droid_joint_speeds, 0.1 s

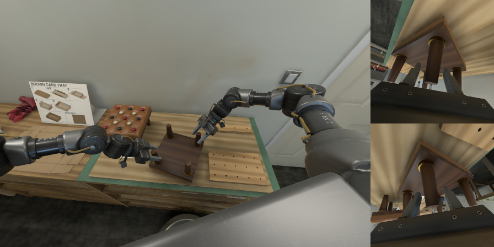R joints 76 44 -99 91 -48 22 38, 509 -198 151, -11 62 -77, -98 -17 0, 56. L joints 78 30 -107 109 -31 -11 77, 470 33 150, 10 -62 -78, 99 17 -1, 56. Torso joints 899. Base. Head -16 49. Camera 125 -21 742, 63 -18 -75, -27 -96 0

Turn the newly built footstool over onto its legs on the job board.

[-0.52, -0.08, 0.12, -0.79, 0.45, 1.17, -0.47, 0.49, -0.79, 0.32, 0.18, -0.37, 1.12, 0.76, -0.95, 0.49, 0.001, 0.000, 0.000, 0.00, 0.00, 0.00]
